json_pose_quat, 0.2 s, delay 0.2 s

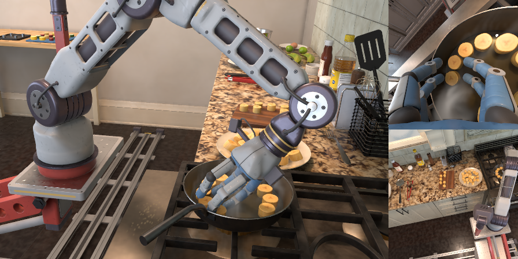R 727 -285 1003, -61 -2 -79, 47 79 -39, 39, tips 18 -27 147, 18 27 147, -18 28 146, -18 -27 147. Base. Camera 742 -868 1398, -10 91 -40, 99 12 3
{"arm": {"position": [0.727, -0.285, 1.003], "rotation": [0.300, -0.302, -0.898, 0.115], "gripper": 0.039, "thumb": [0.018, -0.027, 0.147], "index": [0.018, 0.027, 0.147], "middle": [-0.018, 0.028, 0.146], "ring": [-0.018, -0.027, 0.147]}, "base": [0.000, 0.000, 0.000]}

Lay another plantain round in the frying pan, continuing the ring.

{"arm": {"position": [0.730, -0.269, 1.069], "rotation": [0.300, -0.309, -0.896, 0.110], "middle": [-0.018, 0.027, 0.146], "ring": [-0.018, -0.027, 0.146]}}
